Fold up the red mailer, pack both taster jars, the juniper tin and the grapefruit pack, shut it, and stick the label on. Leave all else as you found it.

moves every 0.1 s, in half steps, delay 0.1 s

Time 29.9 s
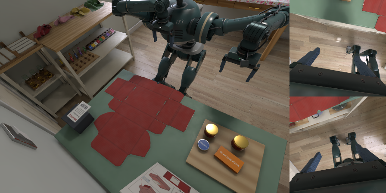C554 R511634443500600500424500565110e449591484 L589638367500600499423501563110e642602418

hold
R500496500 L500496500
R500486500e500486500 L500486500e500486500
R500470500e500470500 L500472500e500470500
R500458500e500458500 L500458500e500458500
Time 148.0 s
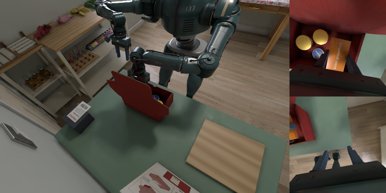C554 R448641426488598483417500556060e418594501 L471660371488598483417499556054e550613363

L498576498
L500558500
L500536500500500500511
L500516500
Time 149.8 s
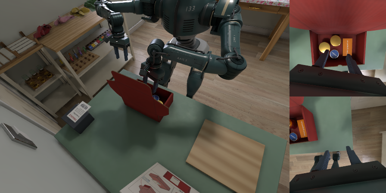C554 R446640424491597479413502549053e418594502 L486643362476596485432494573056e574608353

R471476436480442495500 L595458435497542514500e630490498
R471474434480440495496 L593460433497544514496
R471474434480440495500 L573460432497548516500
R471476434480442495497 L551466432497554518495
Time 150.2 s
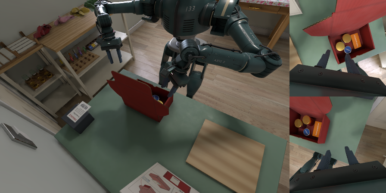C554 R440634409508593464401510505045e418596501 L509633347461592495462489592048e602607352

R471476434480442495500 L525472434497556518500
R471476434480442495496e498502446 L506478439495556520496e500500500
R471476434480442495500 L494478442495556520500e469500492
R471476434478440496496 L494478440495558520495
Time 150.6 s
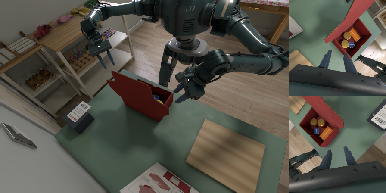C554 R434629395528586458408512462038e417597491 L516627333450586511503488599039e609607353

R473478434480442495500 L492482442495556520500
R475482436480444497500 L490486445495554518500
R492502442484456497500 L481504465495544514500
R509522453488470499500 L475522486497530510500
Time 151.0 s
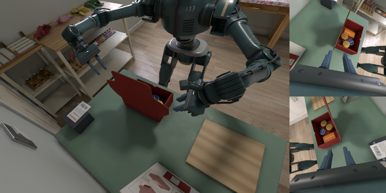C554 R428624383547580461429507429034e420598472 L515623322446579529539493592034e596606351

R510520471494486500500 L482522497498514506500
R503506490498496500497 L494508500
R500500500500500500497
hold
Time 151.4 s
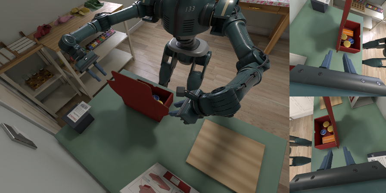C554 R429627374555576466445502417034e423600463 L511626319447576538556497583034e589606351

hold
R498500500
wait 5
R502498498
hold
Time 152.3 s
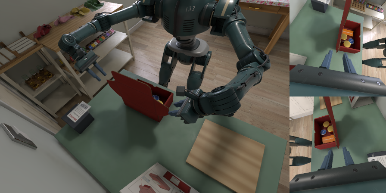C554 R429627374555576466444502417031e423600463 L511626319447576538556498583034e589606351

hold
hold
R519526489500500500495 L481526511500502500492
R537550479500500500483 L466550523500504500480
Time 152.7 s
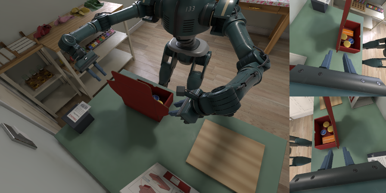C554 R429627374555576466444502417031e423600462 L511626319447576538556498583034e589606351

R536552477500500500500e504518496 L466552523
R523532486 L479532514
R512514493 L489514509
hold
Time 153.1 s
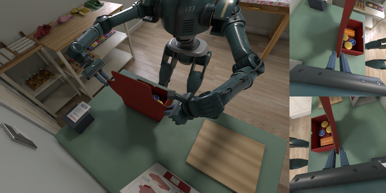C554 R435635370554577466444502417014e424603461 L505634323448576539557497582014e587611351

R500500500
hold
hold
R500500500500500500496 L500502500500500500497
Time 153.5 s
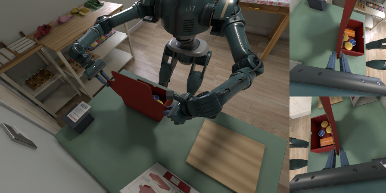C554 R436636370554577465444502417014e424603461 L504635323448576539557498582014e587612351

R500502498 L500502500500500500497
R502502498500500500497 L500502502500500500497
R502502500500502500500 L500502502500496500500
R506500506500516500497 L503502508500482498497
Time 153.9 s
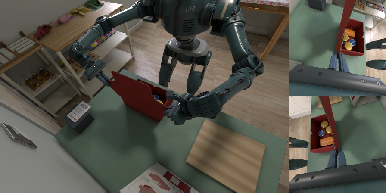C554 R436636370554577465444502417004e424604461 L504636324448576539557498582006e587612351

R511500513500534502500 L507500514498466498500e560512504
R517500517498548502500 L508500523498454500500e581512508
R521500516498554502500 L508500529500446500500
R525500514498558500500 L504500532500442500500
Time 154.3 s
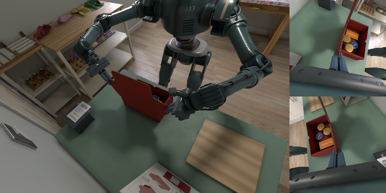C554 R438636372545577454428501431002e420604471 L506636326441577525538499593003e598614352

R527500514498558500506 L502502532500442500506
R527500512498558502500 L500502532500442500500
R529500508498556500500 L496502530500442500500
R528500504498558500500 L494504531500442500500
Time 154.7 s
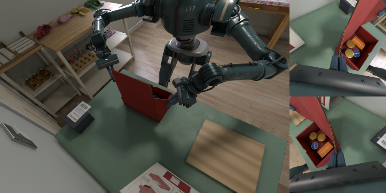C554 R443636375520576439405500468003e418601482 L507636332435576496495500600003e612615355

R530502502498558500500 L492504529500444500500
R530502500498556500500e505488458 L488504527500444502500
R530502496496556500500 L486506525500442502500
R530502494496558500500 L484506525498442504500
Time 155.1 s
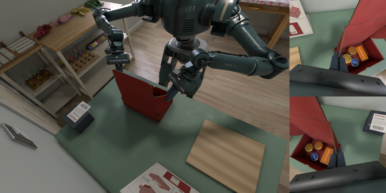C554 R450637377493575434401499510003e418599479 L506636339442575469454501589003e610615355

R530504494494558500500 L484508523498442506500
R530508496486554503500 L484512525493446511500
R530514500478550508500 L488518527485450515500
R527524508467534516500 L498528526474464524500e465538511
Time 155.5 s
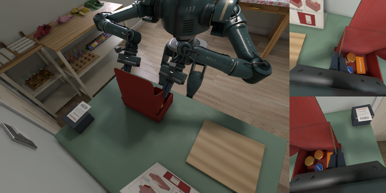C554 R456638376464570439414500551003e423600463 L503637344456570444421500562003e596619353

R521532516460516523500 L508538525464482529500e503540514
R516540523458500529500 L516544521458498529500
R510542523460492533500e506544502 L517546517456508523500
R508540522466488533500e502536506 L519542511457512519500
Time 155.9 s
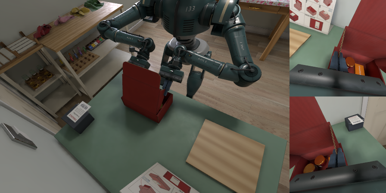C554 R461644379445544429422504562003e427609456 L504643350454543422413496549003e594627356

R505532518474488526500e501528508 L517536507465512513500
R503518512487492515500 L508522503480508505500
L504510502
hold
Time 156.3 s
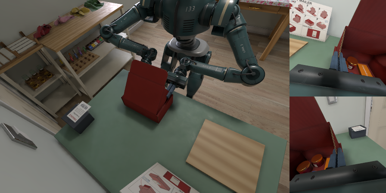C554 R462650383445517418417499555003e428615457 L507649352444517419418500557003e602633359

R500500500500500498500
hold
hold
L504502502500500500512
L509502507
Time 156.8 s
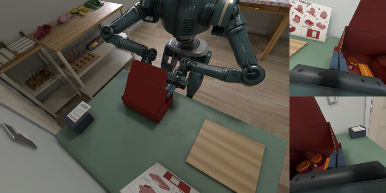C554 R462650383445517418417499556003e428615457 L507649352444517419418500557003e603633359

L517496519
L524492532
L525492536
L524494530e504502502
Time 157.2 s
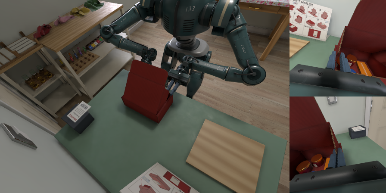C554 R462650383445517418417499556003e428615457 L511649358444517419418500557015e604634360

L533492510
L537490481502500496507
L518480443503512484500
L492468414506524471512
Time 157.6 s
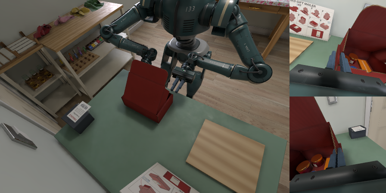C554 R462650383445517418417499556003e428615457 L517647357443519420419502558020e610632361

L488458425509532463500
L495456454511538457504e554394498
L498456474511540455500e544408503
L501456482511540455504e531426506
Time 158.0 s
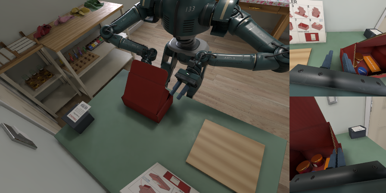C554 R462650383445517418417499556003e428615457 L516638343434541437438519576031e623611359

L501458488511540455500e512436501
L499458490511540455505
L496458494511540455500
L492458501513542453505
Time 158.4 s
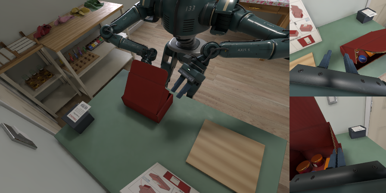C554 R462650383445517418417499556003e428615457 L516629340437566459470528591040e626597359

L487456511513542453500
L479454520511542453505
L476454526511542453500
L476454526511542453506
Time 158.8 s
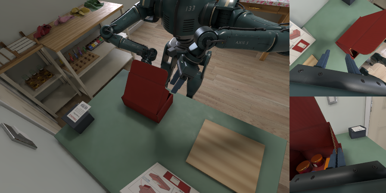C554 R462650383445517418417499556003e428615457 L513620342452585480503525597050e614587355

L470456528511542453500
L460460533509540453505
L439480543507534459500e367458516
L416504552506526469505e363476524
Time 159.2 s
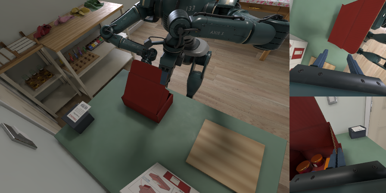C554 R462650383445517418417499556003e428615457 L506611348480598498539510592061e590577353

L400522557504520478500e362490534
L400528557505516482500e369502542
L431520539501510488500e410502535
L473508516500504496500
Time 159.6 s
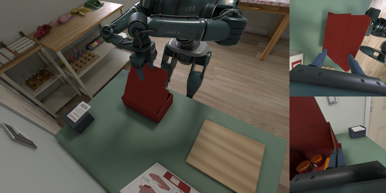C554 R461650383445517418417499556003e428615457 L485614361502600504555496583066e561574360

hold
hold
hold
R500502500500498500490 L507526510502502500500
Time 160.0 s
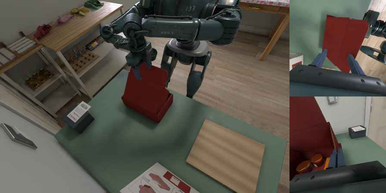C554 R462650383445517418417499556003e428615457 L484614362502600504556496583066e556574362

L515550519502504498500
L520560523504502498500
R500500500500500498500 L518560523504500498500
R500500498 L511568513502500498500
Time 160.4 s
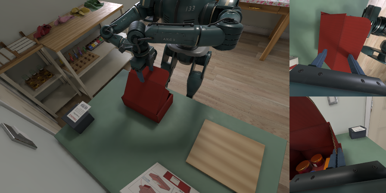C554 R462651383445516418417499555002e428615457 L487623366503600506557493582066e559578360

L502572500e503530492
L495558490496500502500e500518496
L493540486492500505495
L493524486481500513500
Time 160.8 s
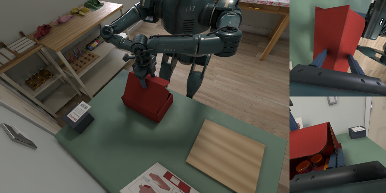C554 R462651383445516418417499555002e428616457 L487635366503600505557494582066e560583358

L493518486468500522484
L493514486462500527500
L491510485460500527472
L489508483460500527500
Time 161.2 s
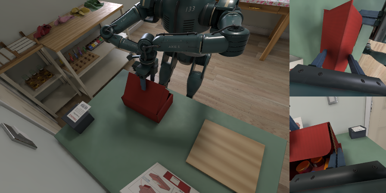C554 R461650383445517418417499555002e428615457 L486638365490599487557516581067e564582356

L489506481460500529463
L489500481458500529500
L489496485458500529472
R502502502 L493496490471500520500e500490502
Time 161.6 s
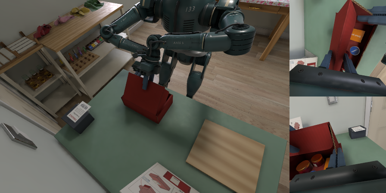C554 R461650383445517418417499556002e428615457 L483639361469585456549553569032e568581355

L498498498490500507492
L504504506517500487500
R500500502500500498513 L507504510540500471515
R500500504 L511504515548500466500
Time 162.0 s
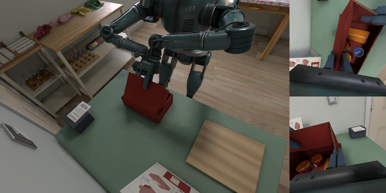C554 R461650383445517418417499555003e428615457 L483639361470585456549553569026e568579356

R503498510 L509500515546500469516
R512496523 L509498515540500473500
R521492535 L507498512531502480506
R523492538e502506498 L505502512
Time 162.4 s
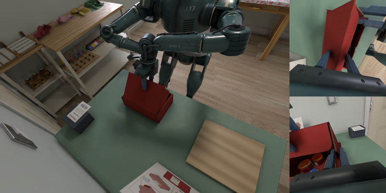C554 R463650387445518418417499555015e427616458 L485638364490598485556518581051e565581356

R519492535e502502496 L505508510502500500500
R499492534 L507514510490500507500
R468492528e476498552 L507520510483500511500
R428486505e460482587 L509526511475500516500e518492497
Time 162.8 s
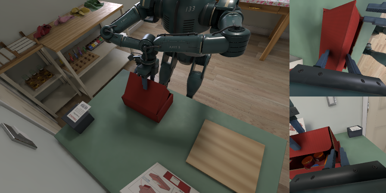C554 R465648394446518418417500555015e427617459 L486640366489598484556519580052e565582356

R398480479e459458595 L509532511471500520497e516494497
R386470470502498506500e465438593 L509536509469500520508e510500497
R390466474509496511503e476438582 L509536509473500518500e502506498
R408474475520494525500e488448553 L509532509479500516500
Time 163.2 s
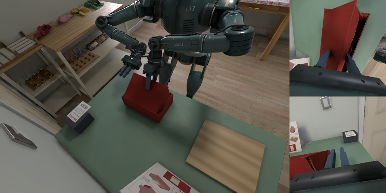C554 R447644391446517418417498555015e419609477 L488645368476591466552541575050e568581355

R430488471529490538500e494458527 L507530510485500511510
R446496470533488544500e498462504 L507522510
R454500471533490546504 L507514508504500498515
R458502471533490546500 L511510513515500489500
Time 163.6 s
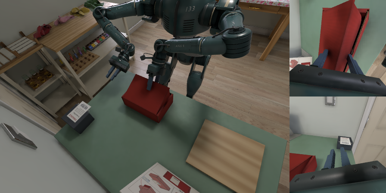C554 R430640386446520418417468546018e418599485 L489651370468584456548554569061e567583355

R456502471535488546500 L511510515523500482514
R454502471535488546500e502486494 L513514519527500482500
R456502471535490546504e501486490 L514520521525500482500
R458502471533490546500e501496490 L513524519523500484500
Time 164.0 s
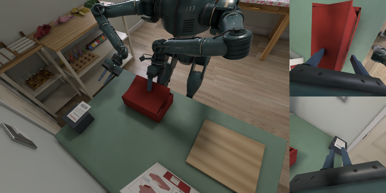C554 R419641379446523419434429524026e418594483 L492653373478593470553537576085e568584355

R456500471533490546500 L509528515519500489500
R454502473533490546500e503492484 L507532508513500491500
R456500471533488546504e503492484 L502530504
R456504473535488546500e503498484 L502522502
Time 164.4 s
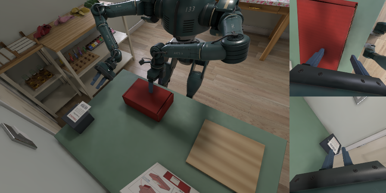C554 R410641373444524421461408499030e419593479 L494659376486597480556525579084e567588354

R460504475533490542500e505496480 L500504502
R475502484520494527500e503500486 L500472500504500498500
L500442494504500498486
L494430470508500495500
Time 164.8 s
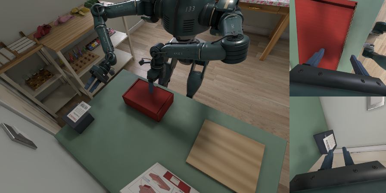C554 R403642368443526422485403479030e419592476 L494657376486597481556523580083e567588354

L492446448513500491478
L489464437517500489500
R500500498 L487476435517500489482
L487482437515500489500
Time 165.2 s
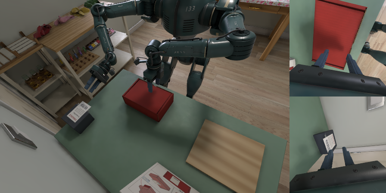C554 R403641368443526422485403479030e419592476 L492646365493599491557512581053e569585354

L489484437513500489486
L490484443513500491500e477500508
L493488454512500493500e477498508
L496492472506500496500
